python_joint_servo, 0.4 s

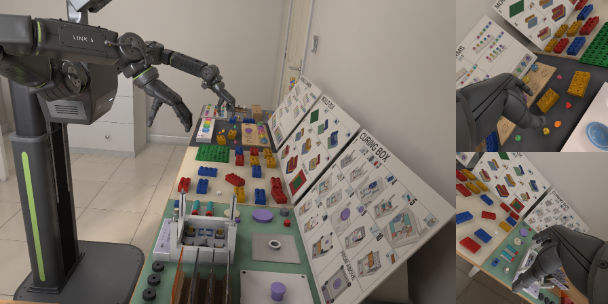R joints 18 116 -5 136 90 -55 49, 397 -312 245, 0 0 -100, 100 0 0, 81, tips 13 -10 103, 18 89 104, 3 90 105, -11 90 102, -24 88 86. L joints 106 75 -116 99 89 -42 7, 539 370 95, -1 -1 -100, -95 32 0, 30, tips 13 -10 104, 12 -69 105, 5 -36 62, -8 -34 55, -18 -32 50. Torso joints 636. Base. Camera 545 -1159 515, 1 93 -36, 100 2 8
right.servo_j([0.320, 2.023, -0.089, 2.375, 1.576, -0.962, 0.858])
right.gripper.move(0.081)
right.move_thumb(0.013, -0.010, 0.103)
right.move_index(0.018, 0.089, 0.104)
right.move_middle(0.003, 0.090, 0.105)
right.move_ring(-0.011, 0.090, 0.102)
right.move_little(-0.024, 0.088, 0.086)
left.servo_j([1.843, 1.303, -2.025, 1.728, 1.549, -0.729, 0.115])
left.gripper.move(0.030)
left.move_thumb(0.013, -0.010, 0.104)
left.move_index(0.012, -0.069, 0.105)
left.move_middle(0.005, -0.036, 0.062)
left.move_ring(-0.008, -0.034, 0.055)
left.move_little(-0.018, -0.032, 0.050)
torso.move(0.636)
base.move(0.000, 0.000, 0.000)

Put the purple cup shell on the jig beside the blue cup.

right.servo_j([0.324, 2.023, -0.092, 2.377, 1.576, -0.962, 0.858])
left.servo_j([1.687, 1.004, -1.914, 1.174, 1.886, -0.732, -0.263])
left.move_middle(0.005, -0.036, 0.061)
left.move_little(-0.018, -0.032, 0.049)
